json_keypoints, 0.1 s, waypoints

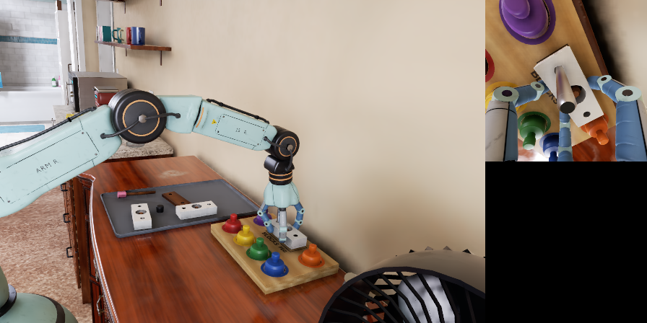R -417 -578 1013, -8 -11 -99, -100 6 7, 56, tips 0 -34 146, 37 21 147, -28 14 145. Base. Camera -712 266 1480, 43 -85 -30, -88 -47 6
{"arm": {"points": [-407.3, -564.2, 1131.5, -379.2, -580.1, 1009.9, -454.5, -575.4, 1015.4], "thumb": [0.0, -33.7, 145.7], "index": [36.8, 20.6, 146.6], "middle": [-28.4, 13.9, 145.3]}, "base": [0.0, 0.0, 0.000]}

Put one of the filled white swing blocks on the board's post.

{"arm": {"points": [-407.1, -564.1, 1125.5, -386.1, -579.6, 1004.4, -447.6, -575.8, 1009.0], "thumb": [0.0, -27.0, 144.2], "index": [20.6, 10.9, 142.4], "middle": [-19.8, 14.4, 143.3]}, "base": [0.7, -0.4, 0.000]}
